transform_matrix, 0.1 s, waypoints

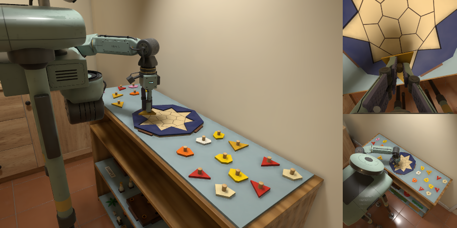R 493 49 85, 1 1 -100, -20 -98 -1, 11. Base. Camera 71 -745 457, 52 75 -41, 84 -55 5
matrix: 0.981 -0.195 0.005 0.493 -0.195 -0.981 0.009 0.049 0.004 -0.010 -1.000 0.085; gripper: 0.011
base: 0.000 0.000 0.000

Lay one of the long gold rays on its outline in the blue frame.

matrix: 0.983 -0.185 -0.006 0.486 -0.185 -0.983 -0.002 0.034 -0.005 0.003 -1.000 0.076; gripper: 0.000
